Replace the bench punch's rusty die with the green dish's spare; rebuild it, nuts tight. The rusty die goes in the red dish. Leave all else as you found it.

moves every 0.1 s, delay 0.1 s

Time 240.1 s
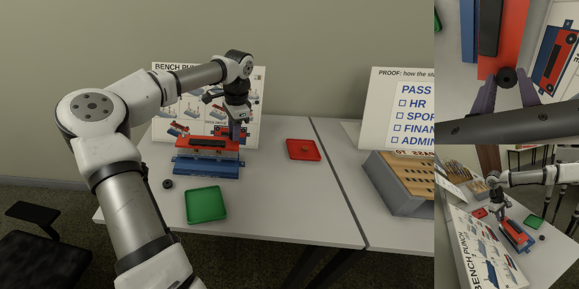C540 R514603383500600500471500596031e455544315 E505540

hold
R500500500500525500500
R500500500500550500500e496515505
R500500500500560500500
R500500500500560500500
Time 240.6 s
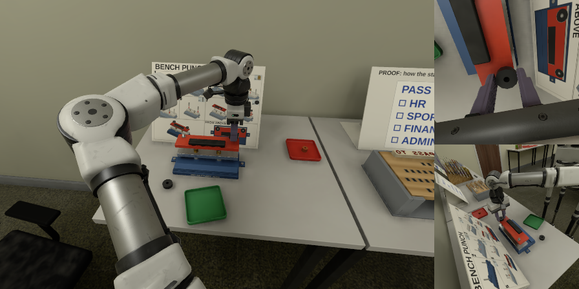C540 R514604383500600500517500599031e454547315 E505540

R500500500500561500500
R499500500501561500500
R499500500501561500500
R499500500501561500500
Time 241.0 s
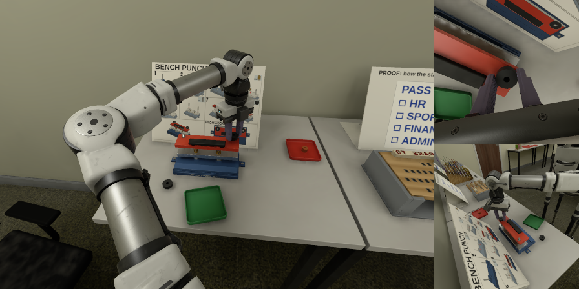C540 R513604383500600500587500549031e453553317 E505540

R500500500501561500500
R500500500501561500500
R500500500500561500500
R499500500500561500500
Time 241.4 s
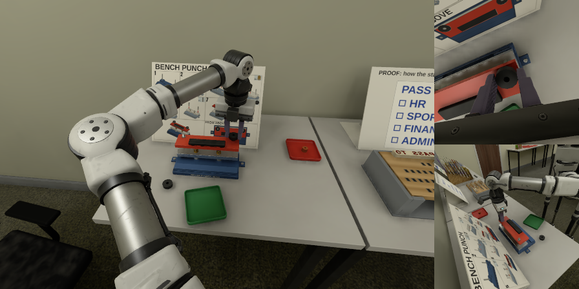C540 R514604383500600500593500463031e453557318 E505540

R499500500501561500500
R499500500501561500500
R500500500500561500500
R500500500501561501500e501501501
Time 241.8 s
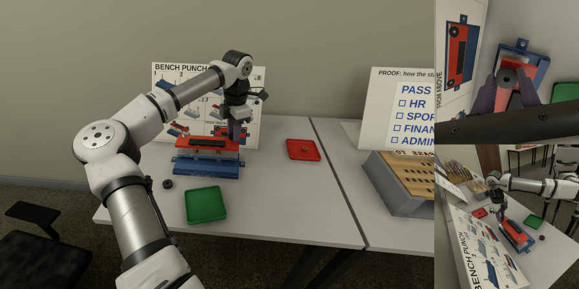C540 R514604383500600500529500404031e452561319 E505540

R500500500501562500500e500496499
R499500500501562500500
R499500500501561500500
R500500500501561500500
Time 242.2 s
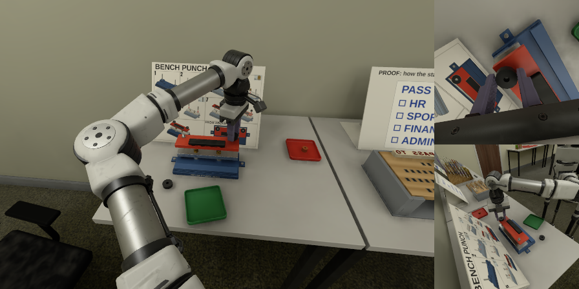C540 R513604383500600499443500418031e453561319 E505540

R500500500501561500500e500496499
R500500500501561500500
R499500500501561500500e499499499
R499500500501557500514
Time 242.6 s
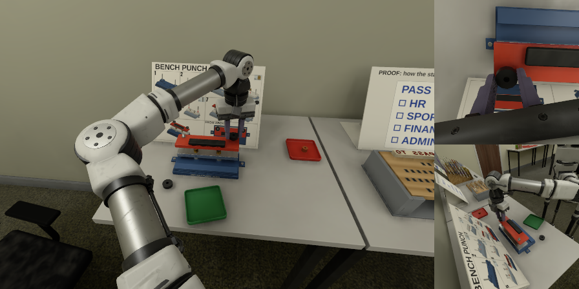C540 R514604383500600500400500493031e453561319 E505540

R499500500501536500508
R500500500500509500500
R500500500500477500500
R500500500500453499500
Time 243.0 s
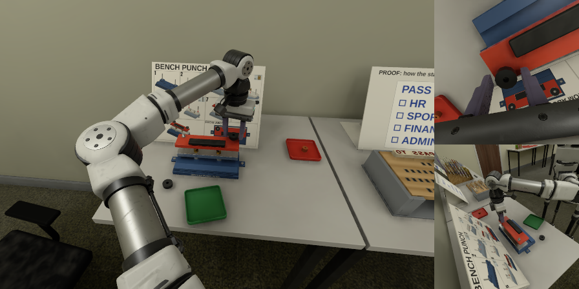C540 R514603383500600500404500529043e453562320 E505540

R500500500500442499500
R500500500500439500500
R500500499499439500500
R500500500499439500500
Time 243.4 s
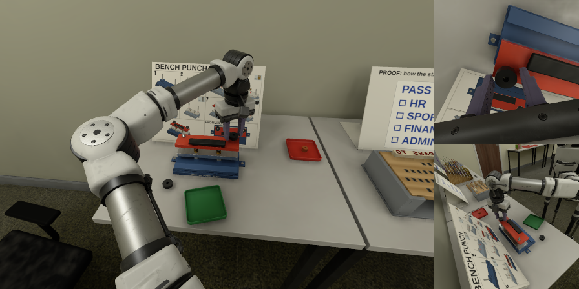C540 R513604383500600500414500448039e453559319 E505540

R500499500500439499500
R501499500500439500500
R500499500500439500500
R500500500500439500500
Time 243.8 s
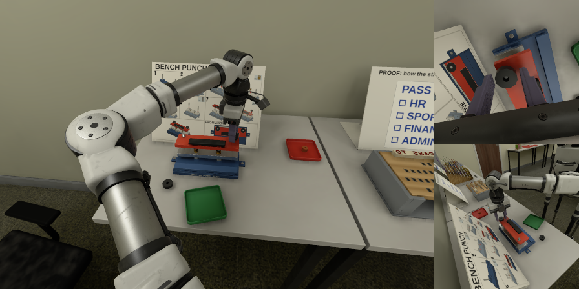C540 R514603383500600500487500401039e453555318 E505540

R500500500500439499500
R500499500500439499500
R500500500500439500500
R500500500499439500500e501498500
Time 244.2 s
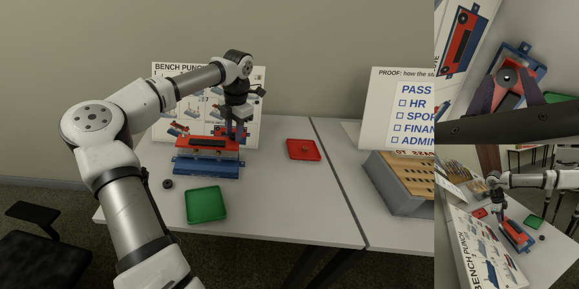C540 R513603383500600500569500428039e454550316 E505540

R501500500500439499500
R500500500500439499500e500499500
R500500500500439500500e499504501
R500500500499439500500
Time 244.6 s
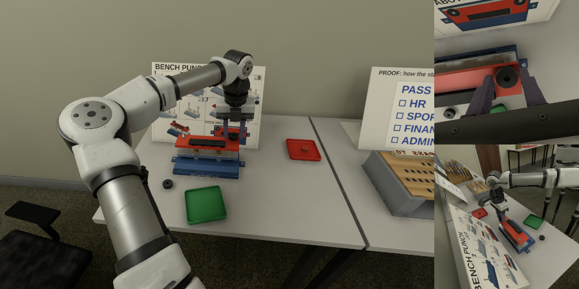C540 R513603383500600500600500509039e454548316 E505540

R500500500499439500500e501498500
R500499500500439500500e500501501
R500500500500439500500
R500501500500439500500e500502501
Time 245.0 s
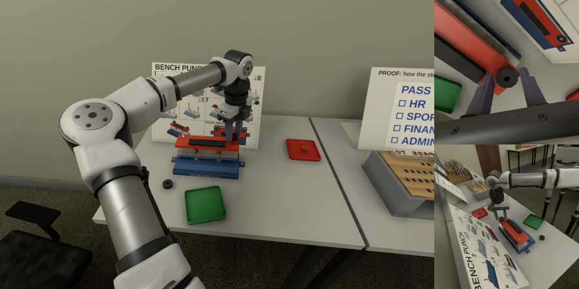C540 R514604383500600500556500583039e454549316 E505540

R500500500500439500500e500503501
R500500500499443499483
R500500500499463500500
R500499500500486500500
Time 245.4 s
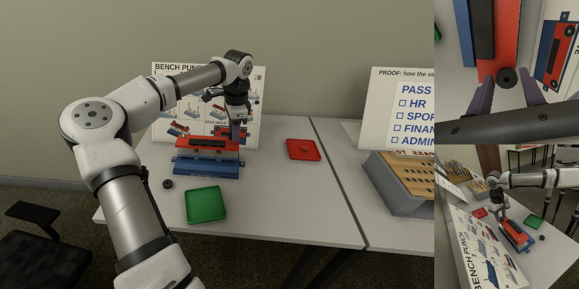C540 R513603383500600500476500597039e454549316 E505540

R500500500
R500500500500500500500
hold
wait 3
R500500500500525500500
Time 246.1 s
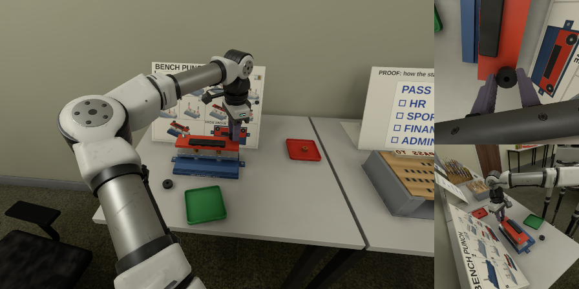C540 R513603383500600500471500596030e454548316 E505540

R500500500500550500500
R500500500501560500500
R500500500501561500500
R500500500501561500500
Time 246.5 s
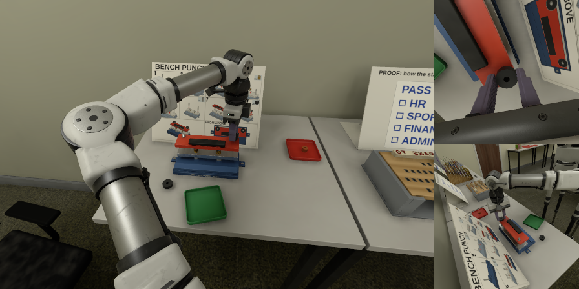C540 R513603383500600500537500593030e454551316 E505540

R500500500501561500500
R500500500501561500500
R500500500501561500500
R500500500500561500500
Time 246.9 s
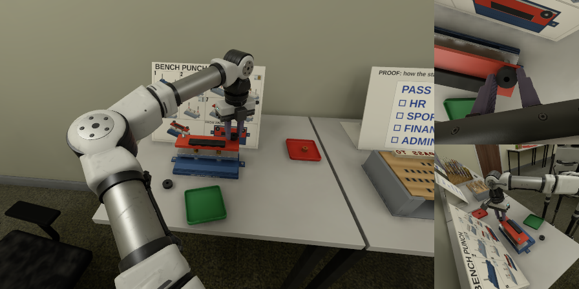C540 R513603383499600500596501529030e453555318 E505540

R500500500500561500500
R499500499500561500500
R499500500500561500500
R499500500500561500500e500511503
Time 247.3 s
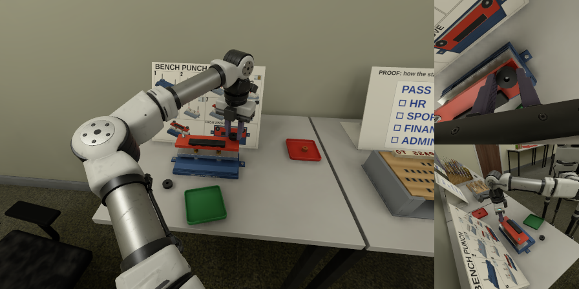C540 R514603383500600500582500443030e453559319 E505540

R499500500500561500500
R499500500500561500500e499498499
R499500500500561500500
R499501500501561500500
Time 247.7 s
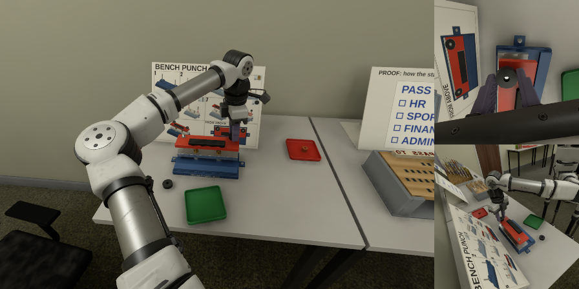C540 R514604383500600500508500400030e453562319 E505540

R499500500501561500500
R499500500500561500500e500502500
R499500500500562501500e501491498
R499500500501562501500
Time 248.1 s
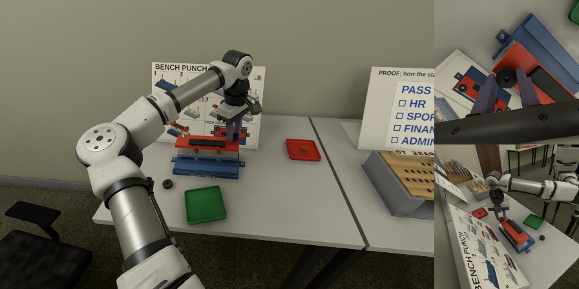C540 R514604383501600500427500432030e452563320 E505540

R499500500501561500500
R499500500501561500500
R499500500501557500514
R499500500500536500509
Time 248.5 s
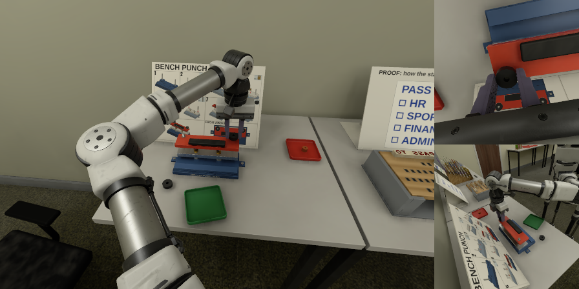C540 R514604383500600500401500514030e453563320 E505540

R499500500500509500500
R500500500500477500500
R500500500500453500500
R501500500500441500500
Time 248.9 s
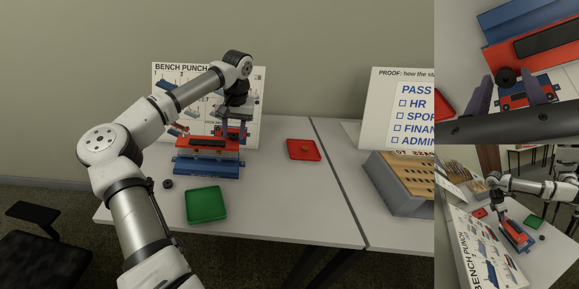C540 R513604383500600500401500512039e453564320 E505540

R500500500500439500500
R500500500499439500500
R500500500499439499500
R500499500500439499500
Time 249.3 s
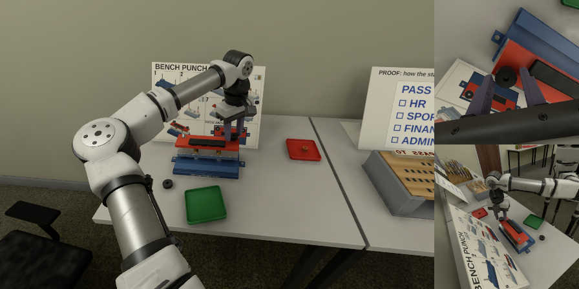C540 R513604383500600500428500430039e453560319 E505540

R500499500500439500500
R501499500500439500500
R500500500500439500500
R500500500500439500500
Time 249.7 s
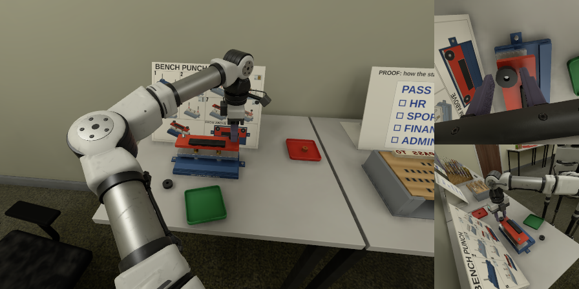C540 R514603383500600500509500400039e453556318 E505540

R500500499500439499500
R501500500500439499500
R500500500499439500500
R500500500499439500500e502491498
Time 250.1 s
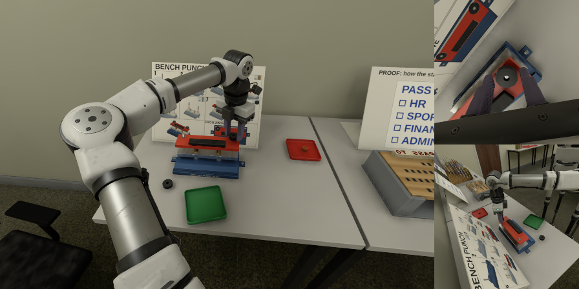C540 R513603383500600500584500445039e453551316 E505540

R500500500500439500500e500499500
R500500500500439500500
R500500500500439500500e500499499
R500499500500439500500e499502500
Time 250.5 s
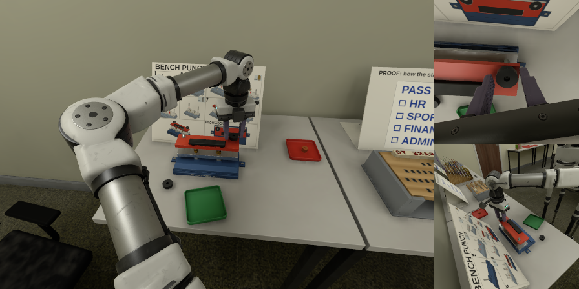C540 R513604383500600500595500531039e454549316 E505540

R500500500500439499500
R500500500500439500500e500502501
R500500500499439500500
R500500500499439500500
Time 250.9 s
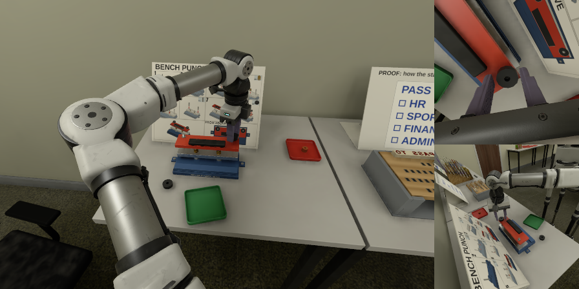C540 R514603383500600500536500593039e454549316 E505540

R500500500500443500483
R500499500500463500500
hold
R500500500500498500500
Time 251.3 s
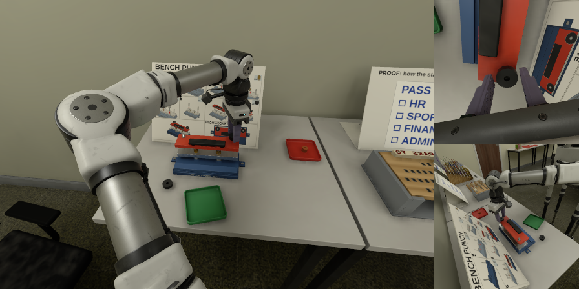C540 R513603383500600500471500596038e455545315 E505540

hold
hold
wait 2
R500501500500525500490e497510503
R500501500500550500500
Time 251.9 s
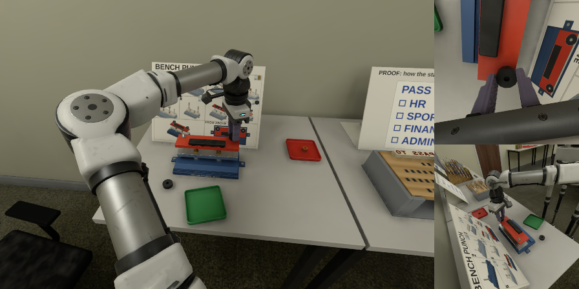C540 R513603383500600500474500596029e455545315 E505540

R500501500501560500500
R500501500501561500500
R500501500501562500500
R500501500501562500500
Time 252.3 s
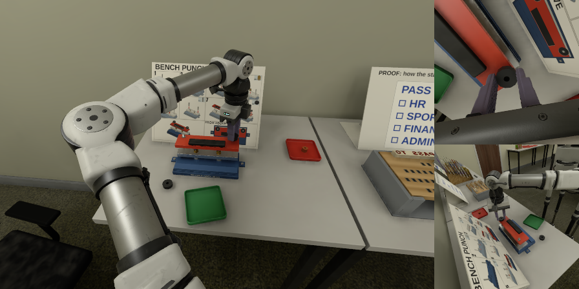C540 R513603383500600500556500583029e454551317 E505540

R500501500501562500500
R500501499500562500500
R500501499500561500500
R500501499500561500500
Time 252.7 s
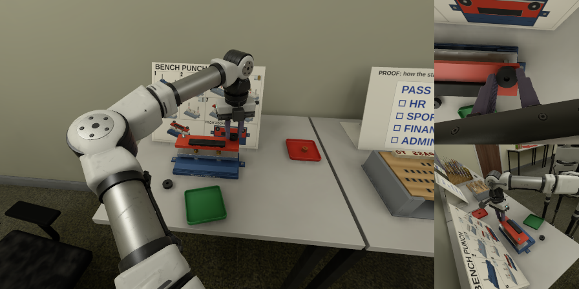C540 R514604383500600500600500507029e453555318 E505540

R499501499500562500500
R499501499501562500500
R499501499501562500500
R499501499500562500500
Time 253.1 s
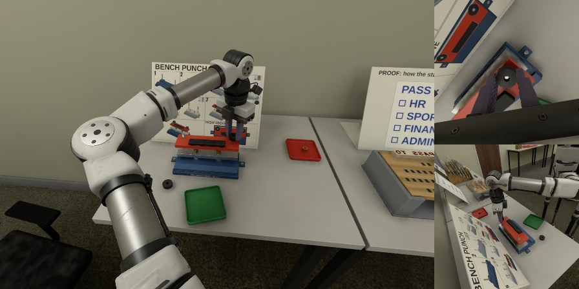C540 R514604383500600500568500427029e453559319 E505540

R499501500500561501500
R499501500500561501500e500501500
R499501500501561500500e499498499
R499501500501561500500
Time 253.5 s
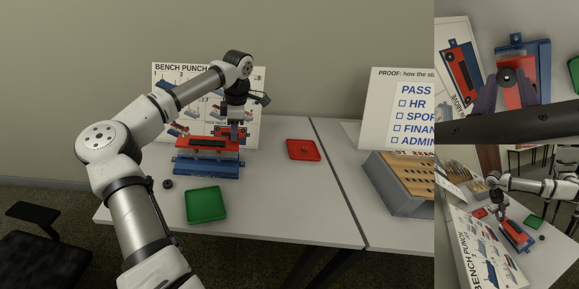C540 R514604383500600500485500401029e453562319 E505540

R499501500501561500500
R499501500501561500500
R499501500501561500500e499495498
R499501500501561500500
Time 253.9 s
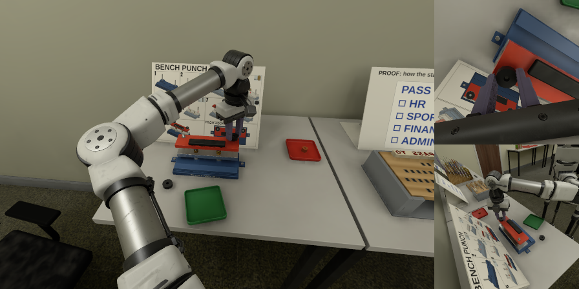C540 R514604383500600499414500449029e453563320 E505540

R499501500501561500500
R499501500501557500514
R499501500501537500510
R500501500500510500500
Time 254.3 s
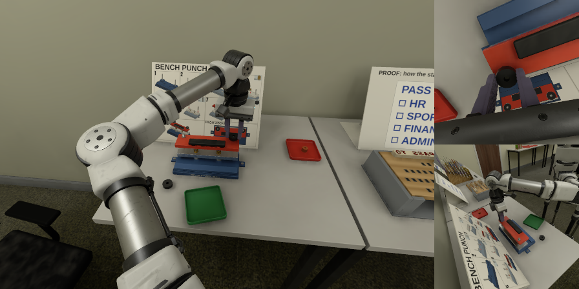C540 R514604383500600500405500530029e453563320 E505540

R500501500500477500500
R500500500500452500500
R499499500500441500500
R500499500500439500500
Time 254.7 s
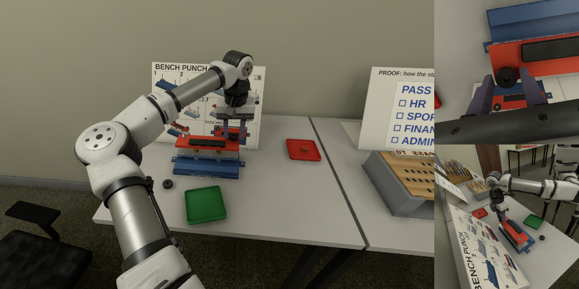C540 R514604383500600500401500489039e453562319 E505540

R500500500500439500500
R500499500500439500500
R500500500500439499500
R500500501500439499500
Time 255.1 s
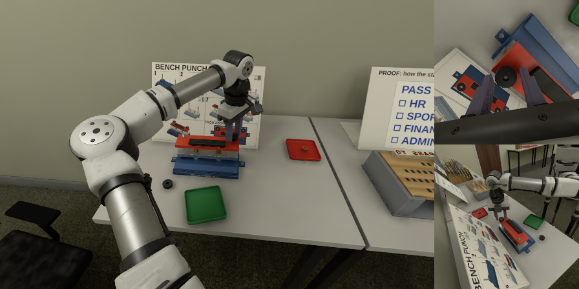C540 R513604383500600500446500416039e453558318 E505540

R500500500499439500500
R501499500499439500500e503486497
R501499500500439500500
R500500500500439500500
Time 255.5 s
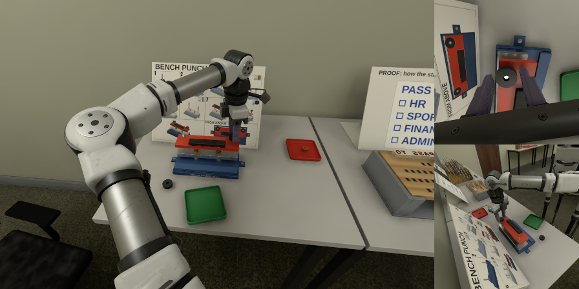C540 R514604383500600500532500405039e453554317 E505540

R499500500500439500500
R500500500500439499500e500494498
R500500500500439500500e499500499
R500500500500439500500
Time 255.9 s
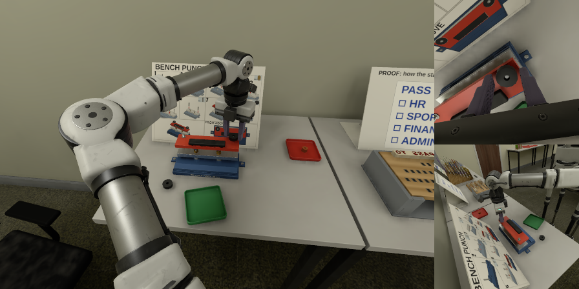C540 R513604383500600500594500466039e454549316 E505540

R500500500500439500500e500500500
R500499500500439500500e499501500
R500500500500439499500
R500500500500439500500e500502501
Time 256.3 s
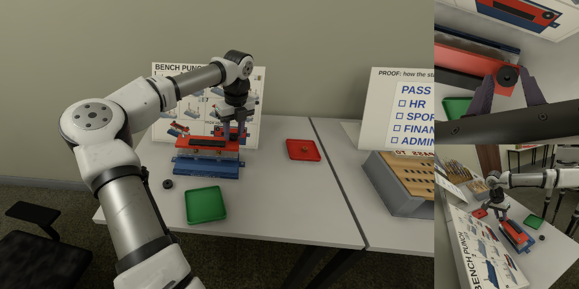C540 R513604383500600500586500552039e454549316 E505540

R500500500499439500500
R501501500499439499500e500503501
R500500500500439500500e500501500
R500500500500443500478
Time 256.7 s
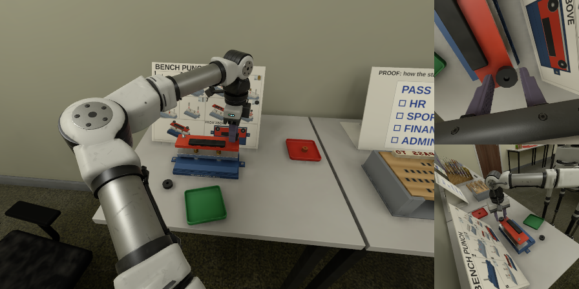C540 R514604383500600500513500599039e454549316 E505540

R500500500500463500500
hold
hold
R500500500499500500500
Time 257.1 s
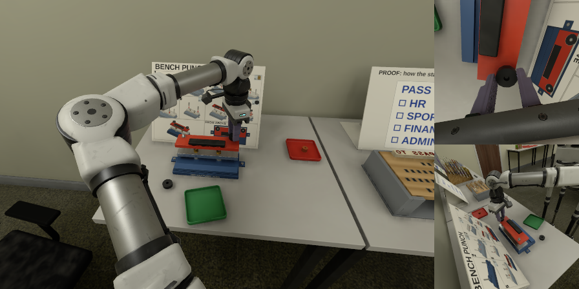C540 R514603383500600500470500595030e454547315 E505540

hold
hold
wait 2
R500500500500522500500
R500500500500545500500
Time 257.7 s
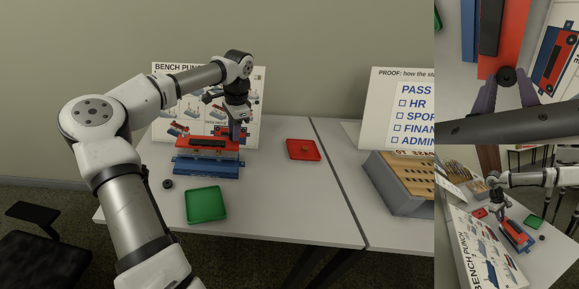C540 R514603383500600500470500595030e454547315 E505540

R499500500500554500500
R500500500500554500500e497514504
R499500500501555500500
R500500500501555500500
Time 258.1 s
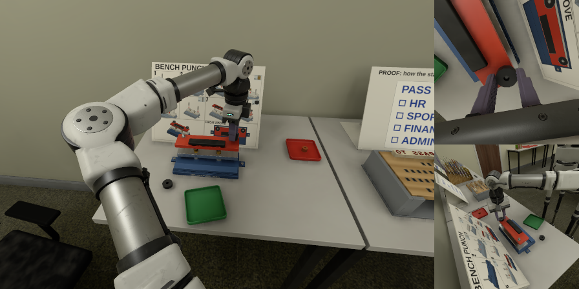C540 R513603383500600500539500592030e453552317 E505540

R500500500501555500500
R500500500501555500500
R499500500500555500500
R499500500500554500500
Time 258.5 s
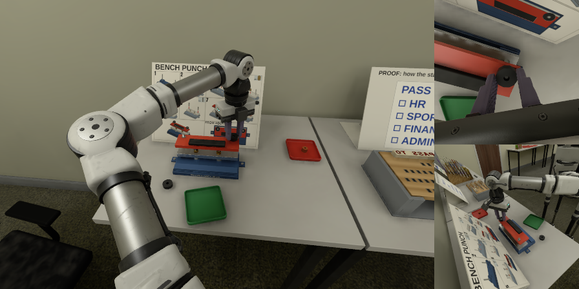C540 R514604383500600500594500535030e453556318 E505540

R499500500500554500500
R500500500501555500500
R500500500501555500500
R499500500500555500500
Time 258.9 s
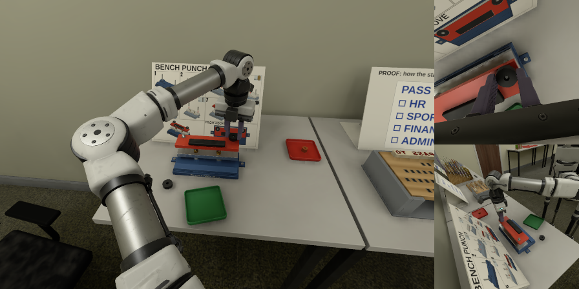C540 R514604383500600500590500457030e453560319 E505540

R499500500500555501500
R500500500501555500500e500501500
R500500500501554500500e500496499
R500500500501553500500
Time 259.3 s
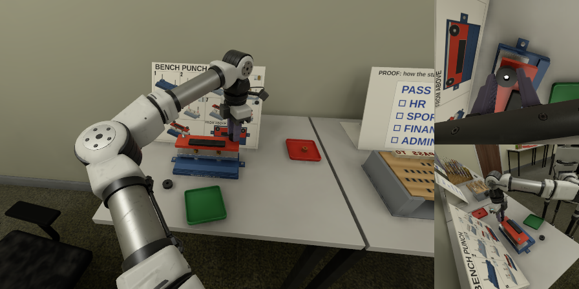C540 R514604383500600500532500405030e453562319 E505540

R499500500501544500500
R500500500501534500500
R500500500501528500500
R500500500501527500500
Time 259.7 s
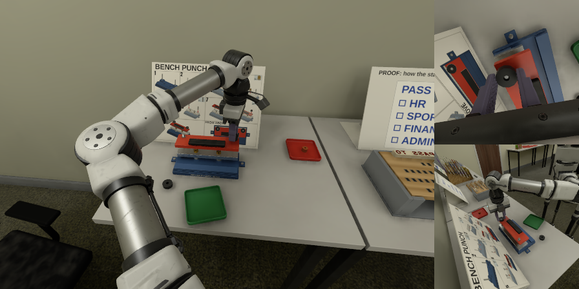C540 R513604383500600499469499405030e453562319 E505540

R500500500501527500500
R500500500501526500500
R500500500500521500500
R500500500500514499500e499495498
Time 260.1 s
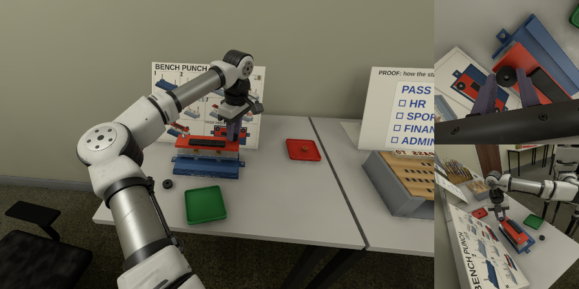C540 R514604383500600500436500424030e453563320 E505540

R500500500500498500500e500500500
hold
R500500500500496500500
hold
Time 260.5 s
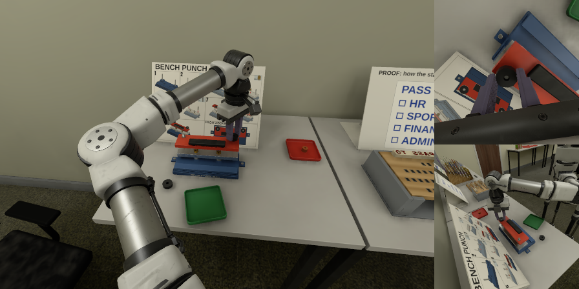C540 R514604383500600500432499427029e453563320 E505540

hold
R500500500500500500515
hold
hold
hold
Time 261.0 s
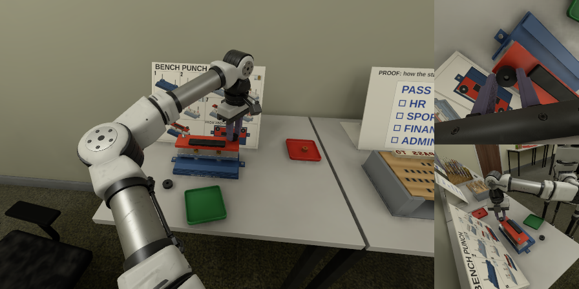C540 R514604383500600500432499427035e453563320 E505540

hold
hold
R500498500500499500508
R500491500500498500500e500489497
